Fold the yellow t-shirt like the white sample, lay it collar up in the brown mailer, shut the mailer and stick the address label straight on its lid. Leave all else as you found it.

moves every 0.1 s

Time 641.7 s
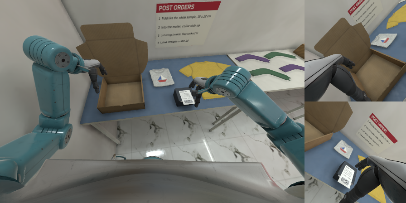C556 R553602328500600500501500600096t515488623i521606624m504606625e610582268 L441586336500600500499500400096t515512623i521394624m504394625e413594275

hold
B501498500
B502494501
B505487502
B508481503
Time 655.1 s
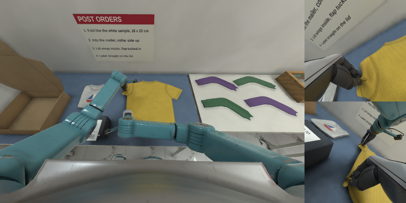C556 R464647311487599499493500600000t516537625i522550626m505550625e545597276 L450642374500600500539500408000t514464625i521452625m504452625e433594283

R504493498499501506500e513499505 L508488500500506501500
R504494498500501507500e515501503 L509489500501507503500
R505495498500501509500 L511489500502508505500
R507495498499502510500 L513490500503509507500
R507495498499502510500 L515490499503509507500
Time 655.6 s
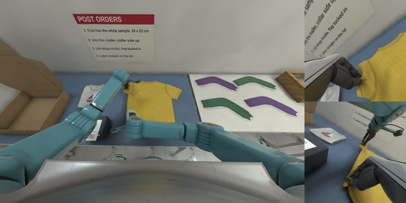C556 R466644310472596499495500600000t516537625i522550626m505550625e553598276 L455636374492600504526506404000t514464625i521452625m504452625e432594283

R508495497500502510500 L517491499503509506500
R509496497500502510500 L518491499502509506500
R509496498500502510500 L520492499502509507500
R510496498500502510500 L521493499503510507500
R510496497499502509500 L522494499503510506500
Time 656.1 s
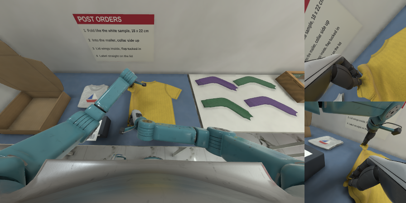C556 R470641308455589500499500600000t515537625i522550626m505550625e564601273 L465632374481598511508513401000t514464625i521452625m504452625e435594283

R511497497499502509500 L523494499503509506500
R512497498500502510500 L525495499503509506500
R511497498500501509500e521501493 L524496499503508506500
R507499498500501506500e513499497 L514498500502505504500
Re505499499 L504499500
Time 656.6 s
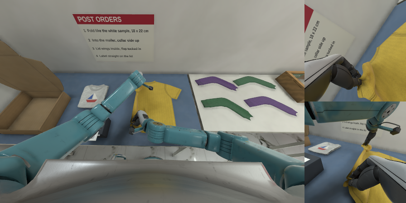C556 R475639307443582501502500600000t515537625i522550626m505550625e574602269 L475630374474595518494517402000t514464625i521452625m504452625e439593284

L500500500
R499500500
hold
hold
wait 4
R502504500500500503500 L505505500500502502500
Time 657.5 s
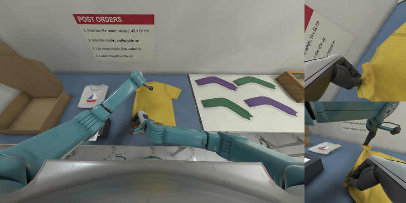C556 R475639308443582501502500600000t515537625i522550626m505550625e574602269 L475630374474595518494517402000t514464625i521452625m504452625e439593284

R504507501500500506500 L510509500500504504500
R506509501500500508500 L512510500500505506500
R506509501500500508500 L512510500501505506500
R506509501500500508500 L512511499501505506500
R506507500500500508500 L512510499500505506500
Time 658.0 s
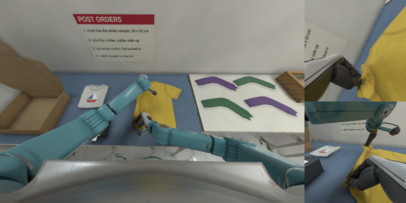C556 R477644308432573501502501600000t515537625i522550626m505550625e579603264 L481635374466592521483516403000t514464625i521452625m504452625e444593285

R507507500501500508500 L513510500500505505500
R507507500501500508500 L513509500501505505500
R507505501500500508500 L512509500501505505500e509496504
R508505500500500507500 L513508499500504505500e508493506
R508505500500500507500 L513508500500503504500e508492507
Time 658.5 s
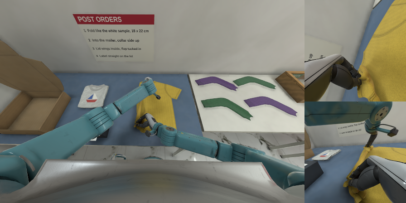C556 R481646308422563501502500600000t515537625i522550626m505550625e584604258 L487640373459588524474515404000t514464625i521452625m504452625e449591286

R508505500500500507500 L513509499500504504500e509492507
R508504500500500507500 L513509499501504504500e510491507
R509504499500500506500 L513508500501504504500e512490507
R510504499500500506500 L514508500500504504500e514490506
R510504499501500507500 L514507500500504504500e516490505
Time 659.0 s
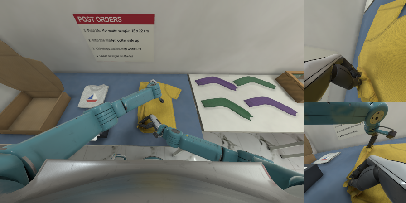C556 R485648308415553501501500600000t515537625i522550626m505550625e587605252 L494645373454584528467513407000t514464625i521452625m504452625e455586290

R510504499501500507500 L514507499500503504500e518490504
R511503498500500507500 L514507499500503505500e520489501
R511503499500500507500 L514507499500504504500e523491501
R511503499500500506500 L513506500500504504500e525491497
R506501499500500504500 L508503500e518494497
